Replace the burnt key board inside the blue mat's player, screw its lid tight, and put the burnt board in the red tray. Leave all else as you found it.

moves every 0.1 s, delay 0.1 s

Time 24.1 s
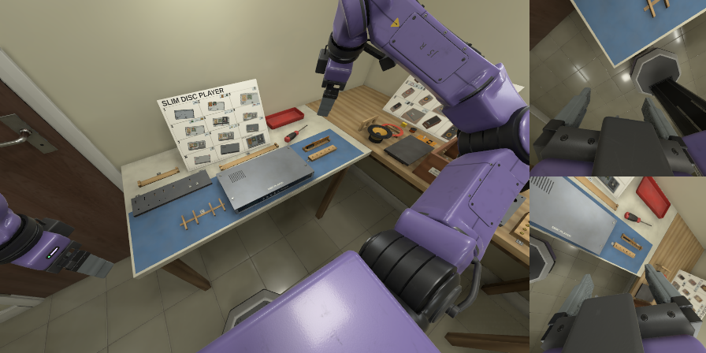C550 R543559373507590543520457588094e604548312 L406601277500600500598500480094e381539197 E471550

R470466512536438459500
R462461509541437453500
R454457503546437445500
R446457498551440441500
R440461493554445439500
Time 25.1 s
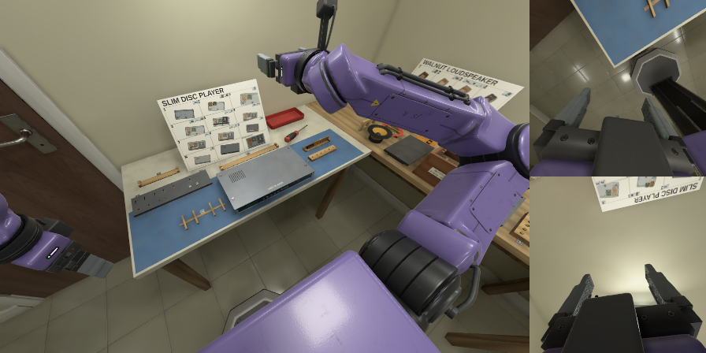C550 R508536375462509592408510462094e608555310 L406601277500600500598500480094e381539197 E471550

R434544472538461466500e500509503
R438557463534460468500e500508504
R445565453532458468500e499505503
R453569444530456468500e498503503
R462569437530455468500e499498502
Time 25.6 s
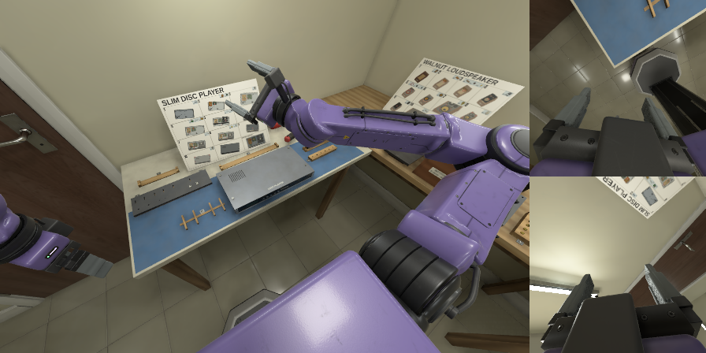C550 R483550365422494563452570447094e608556311 L406601277500600500598500480094e381538197 E471550

R473567433529454467500
R484563433530455467500
R496559436531455467500
R506553442531456468500
R516549450531457468500e493484502
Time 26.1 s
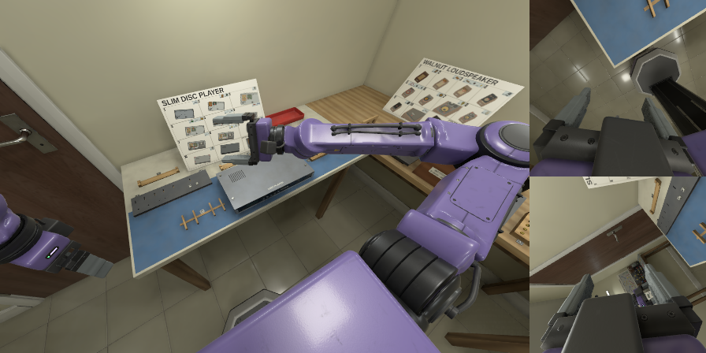C550 R472574340402517511514595472094e606555312 L406601277500600500598500480094e381538197 E471550

R524545459531459468500e491482502
R532542468531461469500e490483502
R538539479530463469500e490482502
R543535489528465469500e490483502
R546531497527468470500e489483501
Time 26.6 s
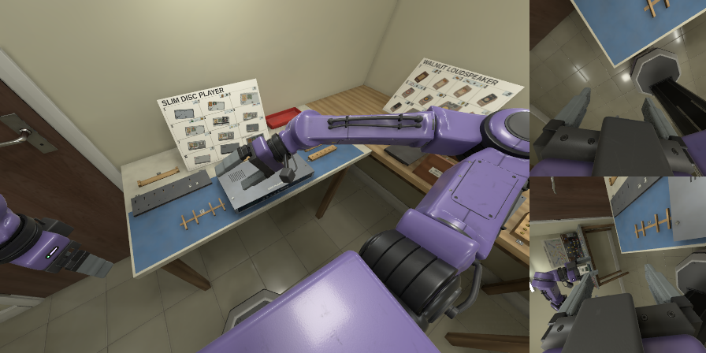C550 R480591324421557478551581529094e604549313 L406601277500600500598500480094e381538197 E471550

R547527505525471470500e490484501
R547521511524473472500e490484500
R545516516522476473500e490485501
R543510519520478474500e490486501
R540506522518481476500e491488501
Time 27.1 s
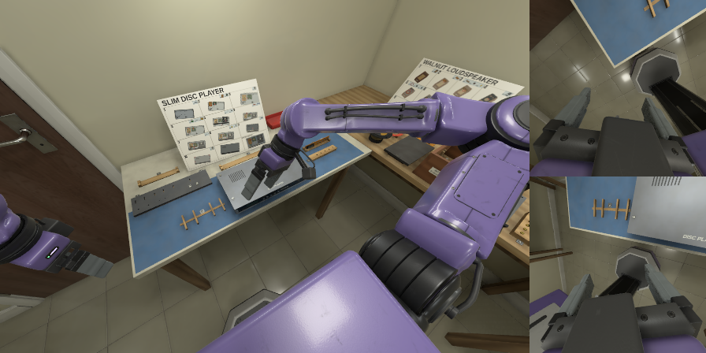C550 R498601324458588478554543572094e601544313 L406601277500600500598500480094e381539197 E471550

R536502522516484478500e492489501
R532499521514486481500e493490500
R527497519512488483500e493491500
R522496517510490486500e494492500
R517496515508493489500e495494500
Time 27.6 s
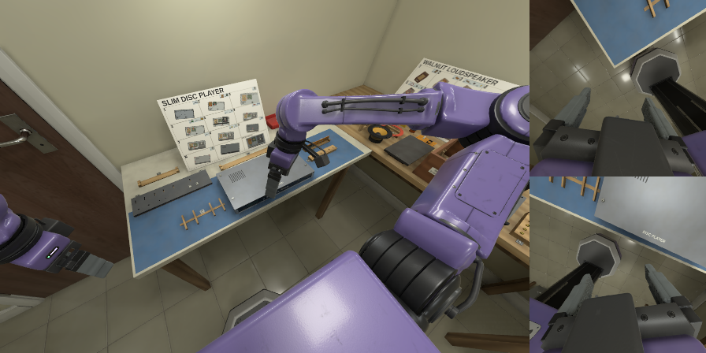C550 R511603332488599492543513589094e598540313 L406601277500600500598500480094e381539197 E471550

R513496511506495492500e496495500
R509498507504497494500e498497500
R505498504
hold
hold
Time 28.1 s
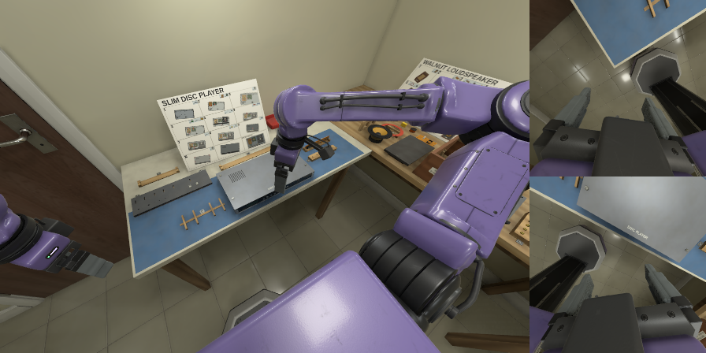C550 R516601336499600499537501593094e597539313 L406601277500600500598500480094e381539197 E471550

R500500500
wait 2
B499500498
B497500491
B495500481
L501499500 B492500469
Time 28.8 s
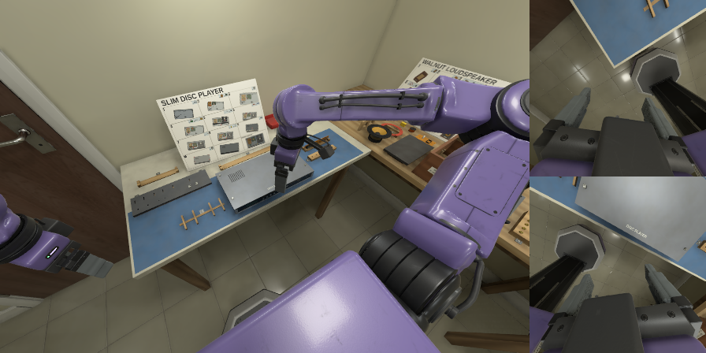C550 R517601336500600499537500593094e597538313 L407601277500600500598500480094e382538197 E471550

B488500459
R502500500 B485501449
L501500500 B483501441
L501500500 B481501433
L501500501 B478501428
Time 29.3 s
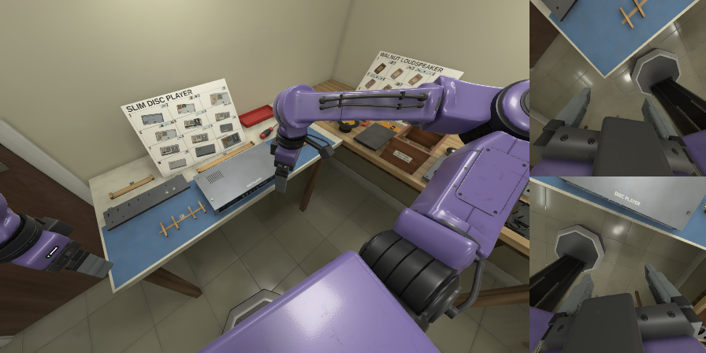C550 R517601336500600500537500593094e597539313 L407601277500600500598500480094e382538197 E471550

B477502422
R501499499 B476502417
B475502415
B474502415
R500500499 B475502414
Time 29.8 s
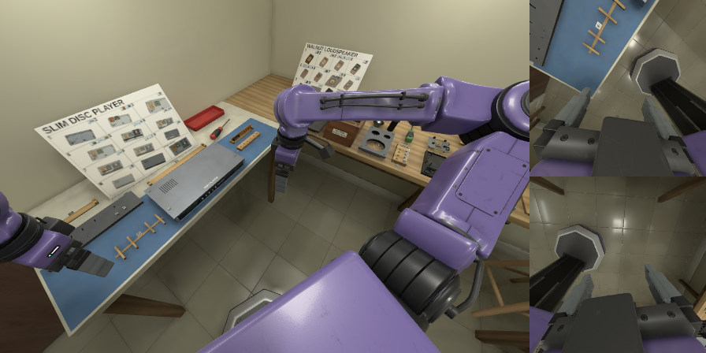C550 R517601336500600499537500593094e597539313 L407601277500600500598500480094e381538198 E471550

B475502415
B476502418
B477502422
B479502427
B480502434
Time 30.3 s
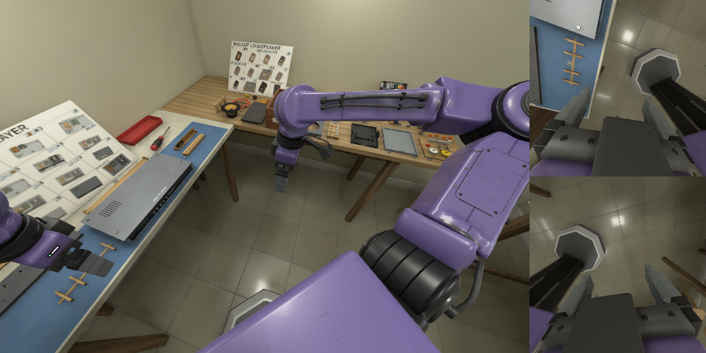C550 R517601336500600500537500593094e597539313 L407601277500600500598500480094e381538198 E471550

B483501442
B485501451
B488501459
R498500500 B491501468
L499500499 B494501479
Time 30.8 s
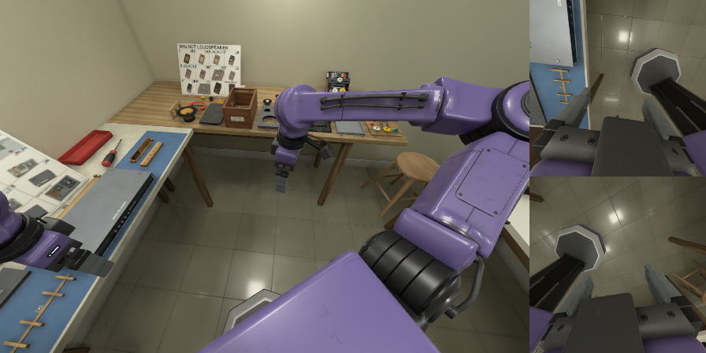C550 R517601336500600500537500593094e597539313 L407601277500600500598500480094e381538198 E471550

B497501491
R498500501 B502501497
B510501499
B519500497
R499501502500500500500 L499501502 B528500495
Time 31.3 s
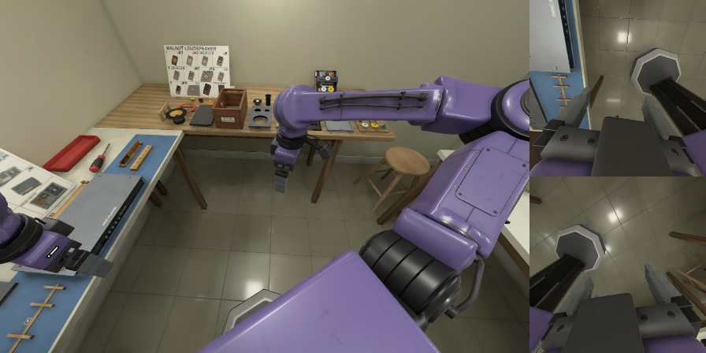C550 R517601336500600500537500593094e597539314 L406601277500600500598500480094e381538198 E471550

B536500493
B543500493
B550500491
B557500491
B563499491
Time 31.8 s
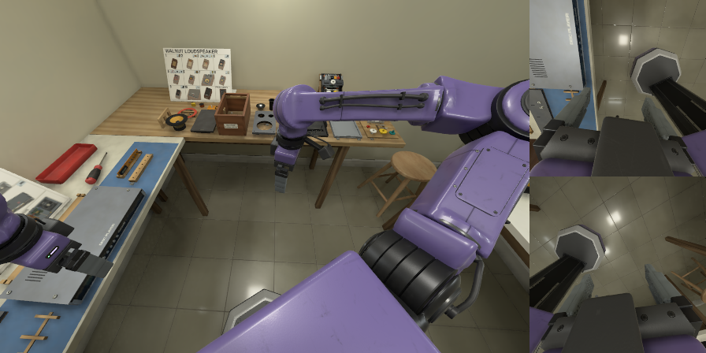C550 R517601336500600500537500593094e597539313 L406601277500600500598500480094e381538198 E471550

B568499490
B571499491
B574499492
B575499491
B576499491
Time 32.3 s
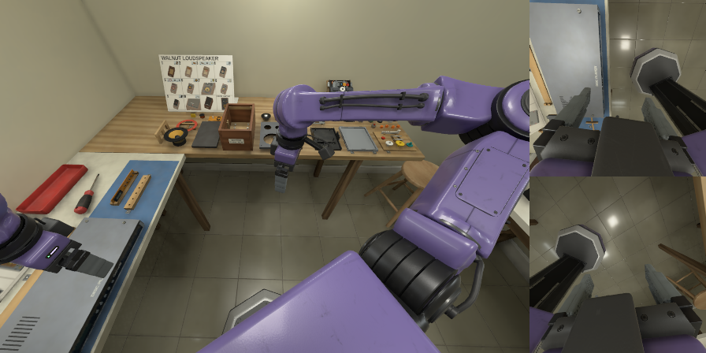C550 R517601336500600500537500593094e597539313 L407601277500600500598500480094e381538197 E471550

B576499492
B575499492
B573499493
B569499494
B564499494
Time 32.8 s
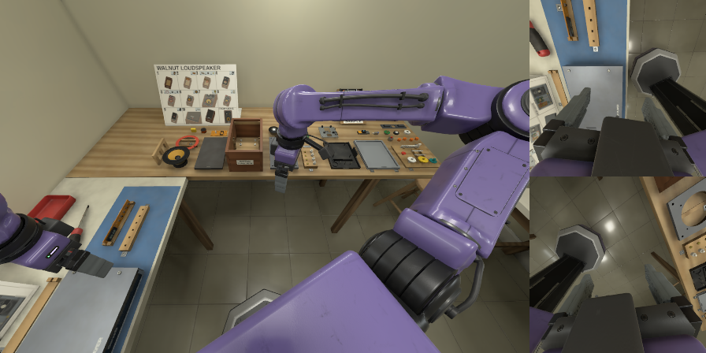C550 R517601336500600500537500593094e597539313 L407601277500600500598500480094e382538197 E471550

B559500495
B553500496
B546500496
B538500495
B531500496
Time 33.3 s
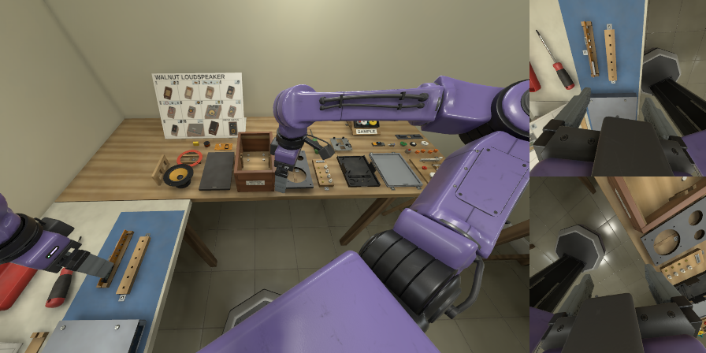C550 R517601336500600500537500593094e597539312 L407601277500600500598499480094e382538197 E471550

L501499498 B522500497
B513500498
B505500501
B501500507
B499500516
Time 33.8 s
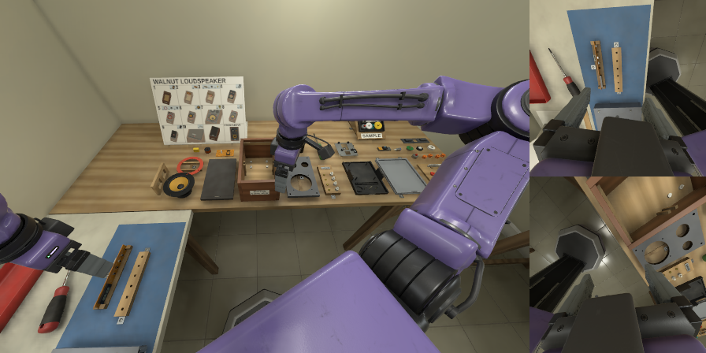C550 R517601336500600500537500593094e597539312 L407601277500600500598499480094e382538197 E471550

B499500526
R498500501 B499500535
L499500499 B498500543
B498500552
B498500559
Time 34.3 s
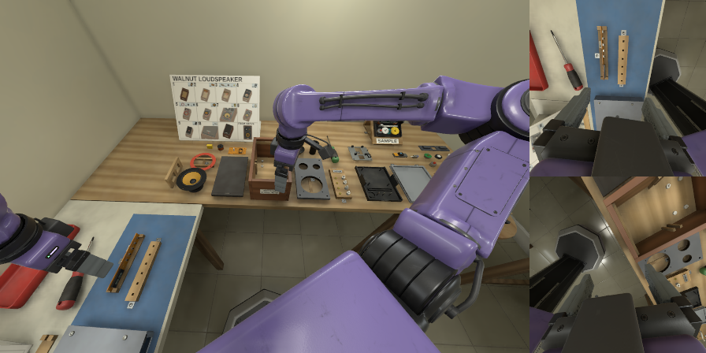C550 R516601336500600500537500593094e597538313 L407601277500600500598500480094e382538197 E471550

B498500566
R499500500 L499501500 B497500572
R499500500500499500500 B497500577
B497500581
L500500499 B497500585
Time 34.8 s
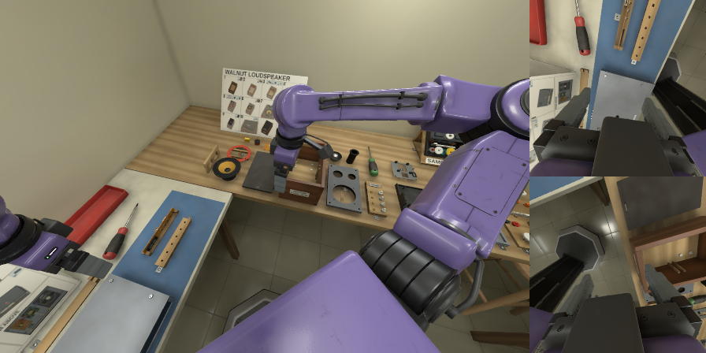C550 R516601336500600500537500593094e597538313 L406601277500600500598500480094e381539197 E471550

B497500587
B497500588
B496500588
B496500588
B497500586
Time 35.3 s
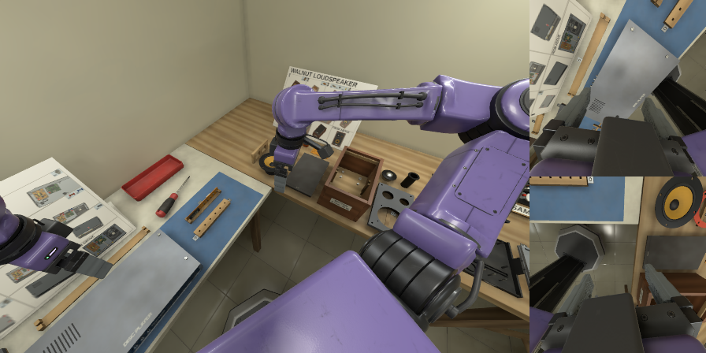C550 R516601336500600500536500593094e597538313 L406601277500600500598500480094e381539197 E471550

B497500582
B497500577
B497500572
B498500567
B498500560
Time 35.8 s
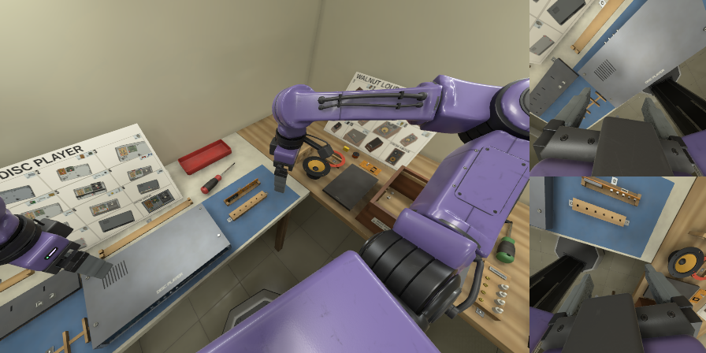C550 R516601336500600500536500593094e594538315 L406601277500600500598500480094e382539194 E471550

B498500552
R501500500 B498500543
B498500534
L501499501 B499500525
R501500500 B499500515
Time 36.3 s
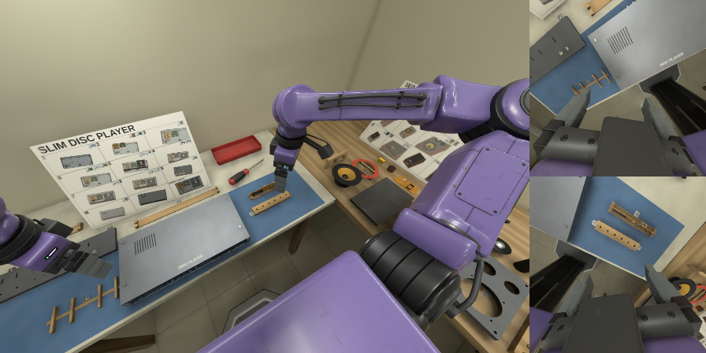C550 R516601336500600500536500593094e596538314 L406601277500600500598500480094e382539195 E471550

R501500500500501500500 L501500502
hold
hold
R501500500
hold
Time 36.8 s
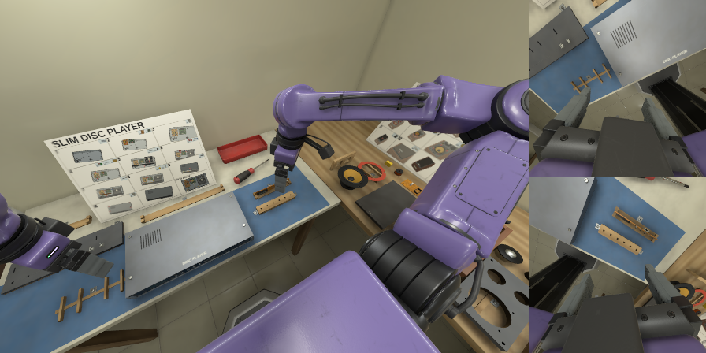C550 R516601336500600500537500593094e597538313 L407601277500600500598500480094e381538197 E471550

hold
R500500500 E503501
E521503
E551508
E583513
E602517
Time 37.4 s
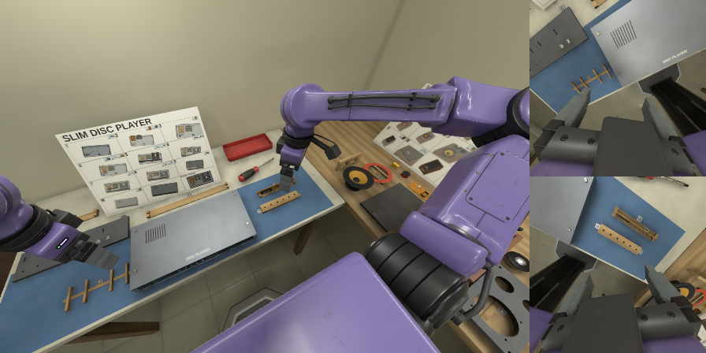C551 R523601335500600500543500590094e602538307 L410601283500600500596500473094e379538205 E475551

E601517
E578513
hold
hold
hold
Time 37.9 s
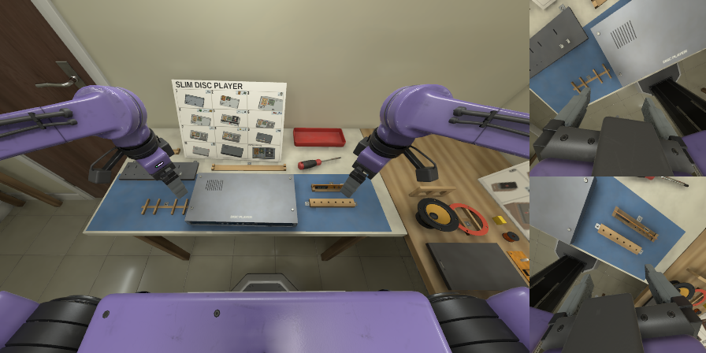C555 R565600316500600500578500563094e623537257 L440600319500600500575500434094e379537262 E501555

hold
hold
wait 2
R499503508500495500460e500503508
R498508519500488501460e497504517
R496515538500477501470e491504533
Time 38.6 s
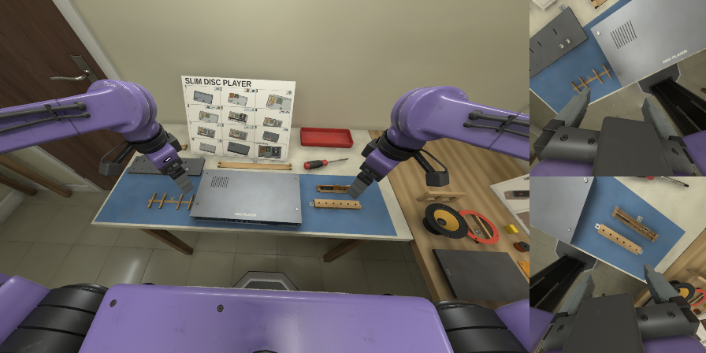C555 R567600315500600500579500561076e624537254 L442600320500600500574500432094e380537265 E502555

R495522555500467502500e484505545
R493528569501459502500e478509556
R492532577501454503500e474515560
R491533580502452503500e471521561
R491534581502451503500e468527560
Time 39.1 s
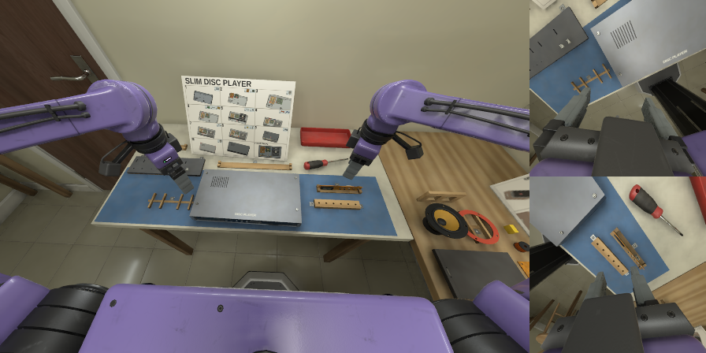C555 R565608334498600499549502587046e618539270 L442600320500600500574500432094e380537265 E502555

R492535578503453503500e466532556
R492536572503457503500e466535550
R494536556503466503500
R496534539503476502500
R498529522502486501500
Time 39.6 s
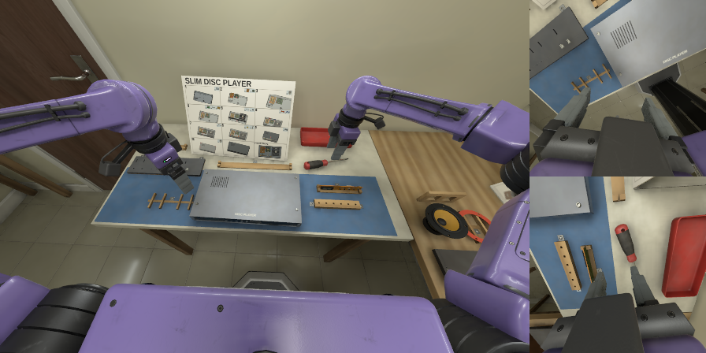C555 R562620362495600498492502600046e605550291 L442600320500600500574500432094e380537265 E502555

R499522511
R500513505
R499507502
R500503501
hold
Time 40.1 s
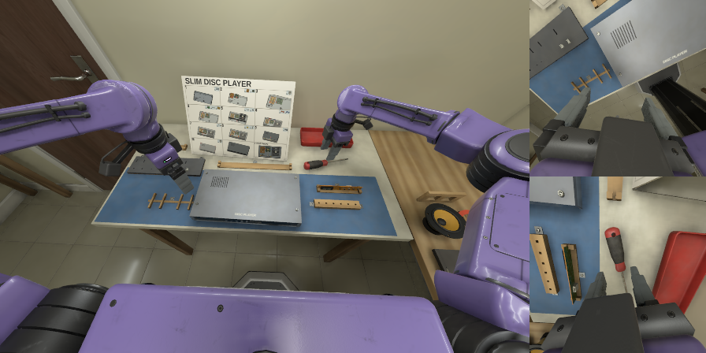C555 R562629368495600498480501598046e602556296 L442600320500600500574500432094e380537265 E502555

hold
hold
R500506500500499500500
R499513501500498500500
R498527501500497500500
R498537501500497500500
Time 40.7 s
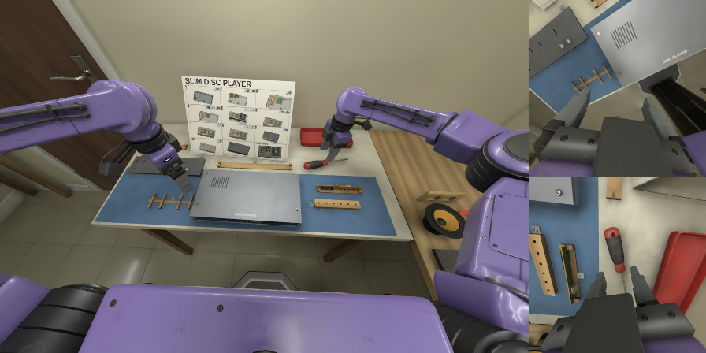C555 R562630368495600499479500598046e602556296 L442600320500600500574500432094e380537265 E502555

R498541501
R499538501e497519505
R499529500e499516503
R500519500
hold
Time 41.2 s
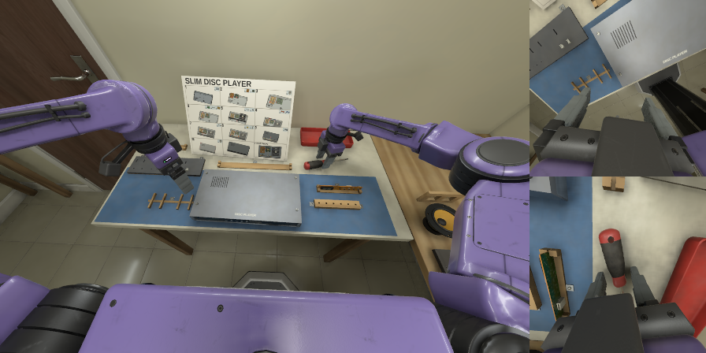C555 R561644369495600498477500597046e600562299 L442600320500600500574500432094e380537265 E502555

R500504500
hold
hold
hold
R500500500500500500460 L509497499499497497461e501502504
R500500500500500500460 L521494498497494493500e502502509
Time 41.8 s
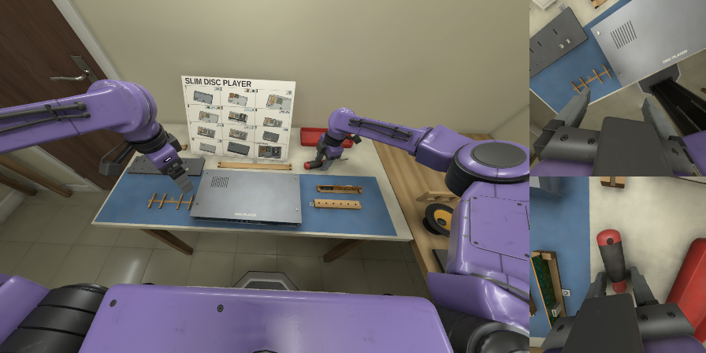C555 R561646369495600499477500597046e600564299 L442600320500600500574500432094e380537265 E502555

R500500500500500500460 L541488497494488486500e507498514
L559483497491483479500e512492517
L575478496489478474500e516489518
R500499500 L585474496488475471500e517489519
R500491500 L589471496487473469500
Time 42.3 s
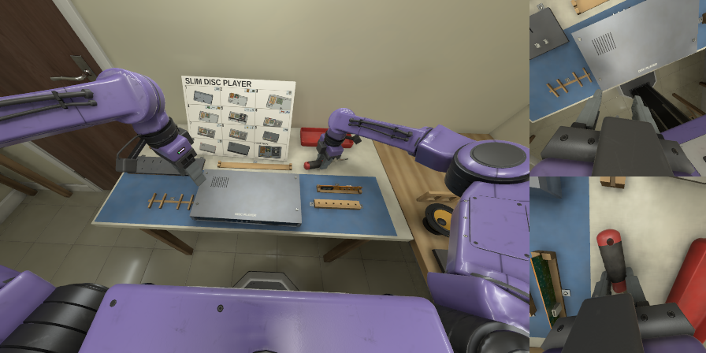C555 R561646369495600499477500597029e600564299 L457596319518598493581481445055e383535270 E502555

R500481499 L590470497487473468500
R498462496500500502500 L588470497487474468500
R493447491500501504500 L582471498488475470500
R483440478499503509500 L568475499490479475500e511498515
R471443464499506514500 L551481499493484480500
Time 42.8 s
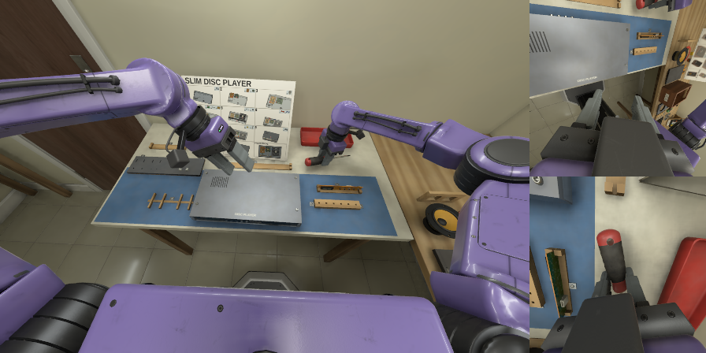C555 R560638368493600499477499597029e602559297 L490585318556582491580443479055e390531276 E502555

R459451449498508520500e534485468 L531488500496490487500
R451457439497509524500e538492463
R447460433497510527500e539500461
R445461430496511528500e537504460
R444461429496511528500
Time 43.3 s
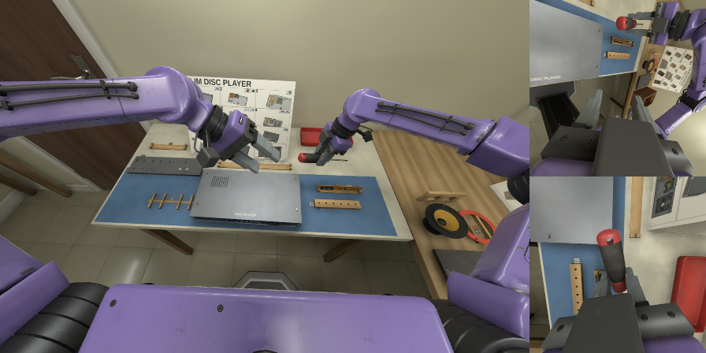C555 R546619351470595500487496599029e613553285 L503581318570571495571429494055e392531279 E502555

R444461430496511528500
R447463433497510527500
R451465438497509525500
R462472451498507521500
R473480465498505515500
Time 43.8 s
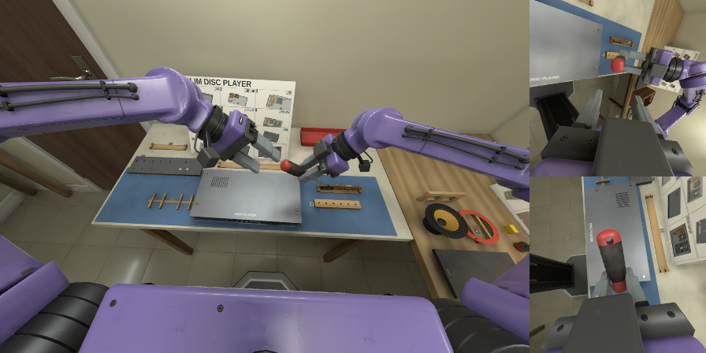C555 R526605326440580504503497600029e624555271 L503580318571570495570429494055e392531280 E502555

R485489480
L500500500
hold
hold
hold
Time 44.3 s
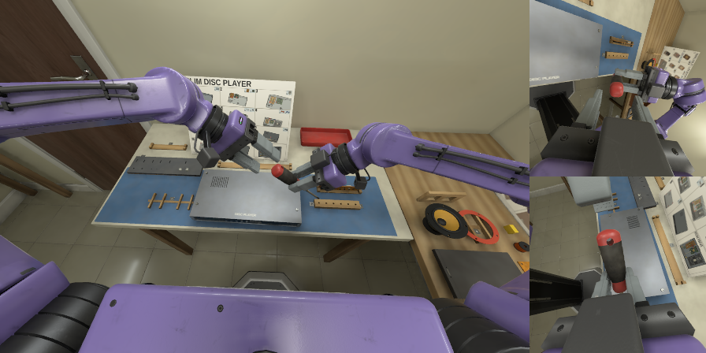C555 R519601317430571505507500600029e627557267 L503580318571570495570429494055e392531279 E502555

hold
L504504499
L510510499
L519520498
L527529498
L531533498
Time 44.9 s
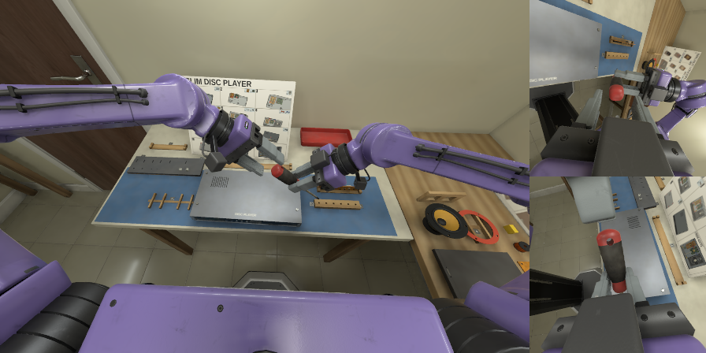C555 R519601317430571505507500600029e627557267 L506584318571570495570429494055e394531281 E502555

L531533498
L525526498
L517518499
L509510499
hold
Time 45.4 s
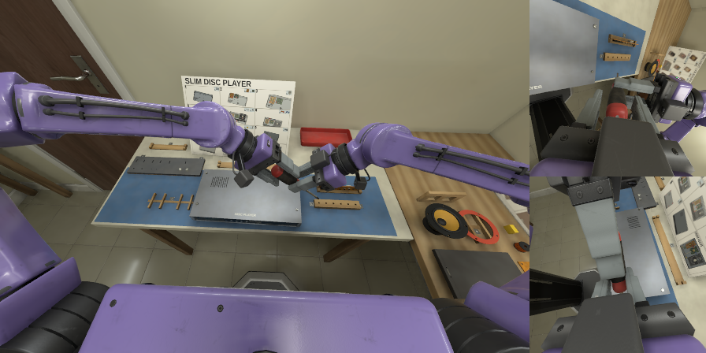C555 R519601317430571505507500600029e627557267 L516594317571571495570429494055e403529289 E502555

hold
hold
hold
L500500500500500500460
L500500500500500500460
L500500500500500500463
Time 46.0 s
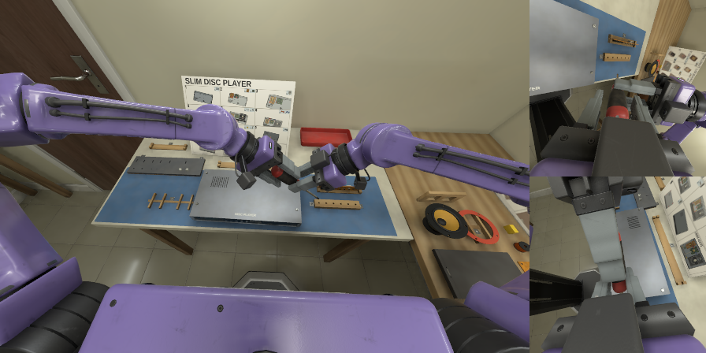C555 R519601317430571505507500600029e627557267 L517595317571570495570429494037e404529290 E502555

hold
L500500500500500500500
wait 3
R500499499500500500526
hold
hold
